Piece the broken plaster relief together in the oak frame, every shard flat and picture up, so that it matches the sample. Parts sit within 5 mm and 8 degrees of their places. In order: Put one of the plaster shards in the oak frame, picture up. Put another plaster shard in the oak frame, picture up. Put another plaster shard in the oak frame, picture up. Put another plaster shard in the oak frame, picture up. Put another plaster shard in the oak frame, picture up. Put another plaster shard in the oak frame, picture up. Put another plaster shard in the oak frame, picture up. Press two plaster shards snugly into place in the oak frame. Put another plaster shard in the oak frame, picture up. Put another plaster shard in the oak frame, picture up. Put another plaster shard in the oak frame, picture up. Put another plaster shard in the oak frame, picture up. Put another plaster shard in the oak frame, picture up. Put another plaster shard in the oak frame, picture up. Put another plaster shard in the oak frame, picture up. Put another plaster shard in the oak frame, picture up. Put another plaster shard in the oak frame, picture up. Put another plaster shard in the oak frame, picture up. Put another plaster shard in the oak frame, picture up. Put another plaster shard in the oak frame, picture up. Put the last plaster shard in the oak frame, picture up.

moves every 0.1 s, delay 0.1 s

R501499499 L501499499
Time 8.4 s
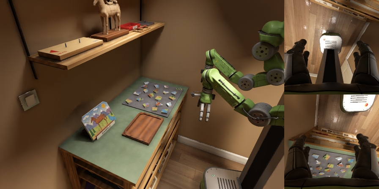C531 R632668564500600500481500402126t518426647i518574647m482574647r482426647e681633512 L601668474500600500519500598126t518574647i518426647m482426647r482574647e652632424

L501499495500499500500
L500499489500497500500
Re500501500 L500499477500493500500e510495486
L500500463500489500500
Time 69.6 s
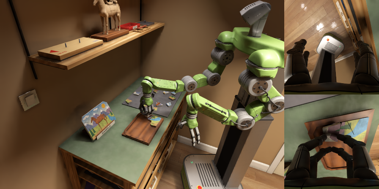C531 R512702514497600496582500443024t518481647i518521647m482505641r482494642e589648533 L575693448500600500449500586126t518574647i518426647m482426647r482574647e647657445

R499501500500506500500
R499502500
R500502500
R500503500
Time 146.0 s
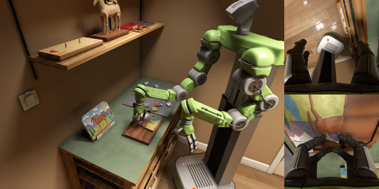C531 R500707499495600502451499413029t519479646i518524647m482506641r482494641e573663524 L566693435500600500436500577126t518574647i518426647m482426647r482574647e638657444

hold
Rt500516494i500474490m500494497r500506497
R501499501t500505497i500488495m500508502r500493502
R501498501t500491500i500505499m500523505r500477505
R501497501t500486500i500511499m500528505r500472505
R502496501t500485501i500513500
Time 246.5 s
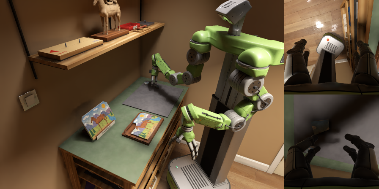C531 R535700638494600499497499400069t518457646i518543647m482542646r482458647e575657573 L563693422500600500425500566126t518574647i518426647m482426647r482574647e632657441

R510514516501499500500
R504512507
R502508502
R501504499
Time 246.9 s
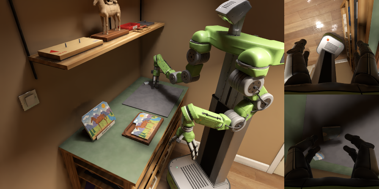C531 R538705643494600499498499400069t518457646i518543647m482542646r482458647e576657576 L563693421500600500425500566126t518574647i518426647m482426647r482574647e632657441

R501503499
hold
R501501500
hold
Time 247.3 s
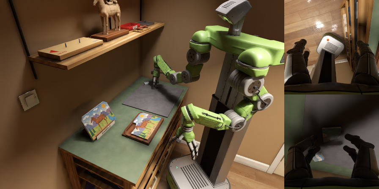C531 R538707643494600500498500400069t518457646i518543647m482542646r482458647e576658575 L563693421500600500425500566126t518574647i518426647m482426647r482574647e632657441

hold
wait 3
R500499498
Re501489496
R501499498
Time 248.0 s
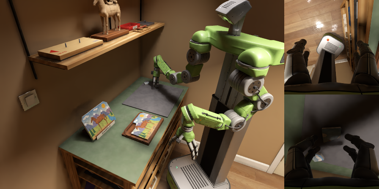C531 R537707643494600500498500400069t518457646i518543647m482542646r482458647e576657575 L563693421500600500425500566126t518574647i518426647m482426647r482574647e632657441

hold
hold
R501503499t500503500i500497500m500497500r500503500
R500507499t500509500i500492500m500492500r500508500
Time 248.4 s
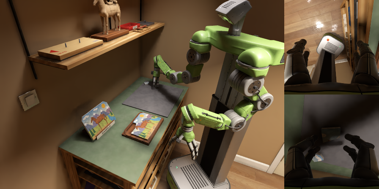C531 R538707642494600500498500400069t518458646i518542647m482542646r482458647e576657575 L563693421500600500425500566126t518574647i518426647m482426647r482574647e632657441

R500508499t500512500i500488500m500488500r500512500
R501506499t500512500i500488500m500488500r500512500
R501503499501500500500t500512500i500488500m500488500r500512500
Rt500511500i500488500m500488500r500512500
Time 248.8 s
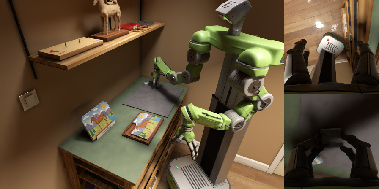C531 R538710642495600500498500400043t518471647i518530647m482529647r482471647e576658574 L563693421500600500425500566126t518574647i518426647m482426647r482574647e632657441

Rt500506499i500491498m500492498r500508498e499493500
R501500499t500507498i500487496m500491497r500510497
Rt500508497i500487496m500492497r500508497
R501500500500500500500t500509497i500487496m500493498r500507498
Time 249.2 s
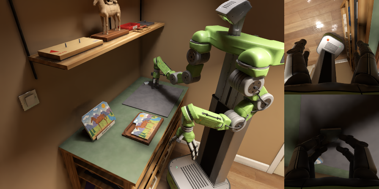C531 R537710642495600500498500400037t518473647i518526647m482518644r482483644e576657574 L563693421500600500425500566126t518574647i518426647m482426647r482574647e632657441

Rt500510497i500485496m500495499r500505499
Rt500511497i500483495m500496499r500505499
R501498499t500512496i500482494m500496498r500505498
R501492499t500513496i500481494m500495498r500505498
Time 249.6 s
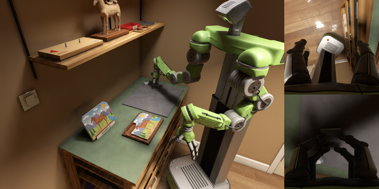C531 R538710642495600500498500400037t518474647i518527647m482512643r482489643e576657574 L563693421500600500425500566126t518574647i518426647m482426647r482574647e632657441

R500484497500499500500t500514495i500479493m500495498r500504498
R494475485500493500500
R487471471500486500500t500516495i500477492m500496499r500504499
R480480456500478500500t500517494i500475491m500496498r500504498
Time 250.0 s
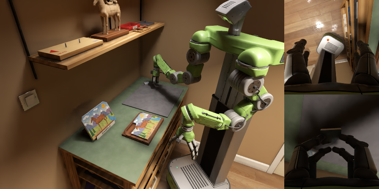C531 R535701636495600500508501400037t518474646i518527647m482508641r482492641e576655571 L563693422500600499425500566126t518574647i518426647m482426647r482574647e632657441

R474492446500472500500
R472499441499470499500t500519494i500473490m500495498r500505498
R472500440499470499500
R472500440499469500500
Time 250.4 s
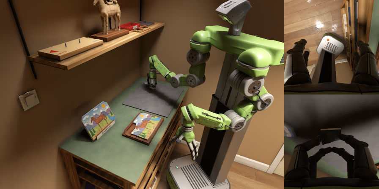C531 R524699612496600499548501412037t518474646i518527647m482506640r482494641e576657558 L563693421500600499425500566126t518574647i518426647m482426647r482574647e632657441

R472499440499469500500
R472499440499469500500
R473500440499470500500
R473500440499470500500
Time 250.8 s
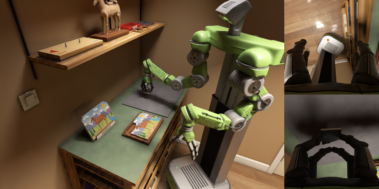C531 R512699587498600497581500442037t518474647i518527647m482506641r482494641e575657548 L563693421500600499425500566126t518574647i518426647m482426647r482574647e632657441

R474499439499469500500
R477499439498469500500
R480499438498469501500
R484500436499468501500
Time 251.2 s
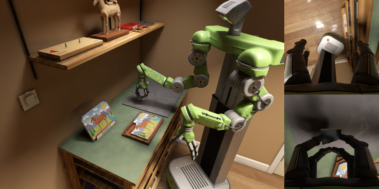C531 R502699562500600496599500483037t518474647i518527647m482506641r482494641e573655541 L563693421500600500425500566126t518574647i518426647m482426647r482574647e632657441

R488500434499468500500
R491499434499468500500
R492499435499468500500
R493500435499468500500
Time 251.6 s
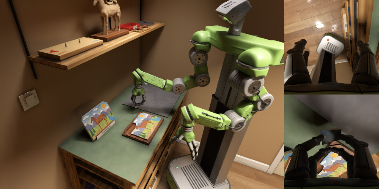C531 R498699534502600496595499530037t518474647i518527647m482506641r482494641e571654534 L563693421500600500425500566126t518574647i518426647m482426647r482574647e632657441

R493500435499468500500
R493499435499468501500
R493499436499469500500
R494499442499472500500
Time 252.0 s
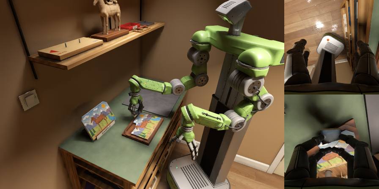C531 R495700507504600498572498569037t518474647i518527647m482506641r482494641e565652526 L563693421500600500425500566126t518574647i518426647m482426647r482574647e633657441

R495499450498476500500
R497500462498481501500
R497501473499486501500
R499502484499492501500
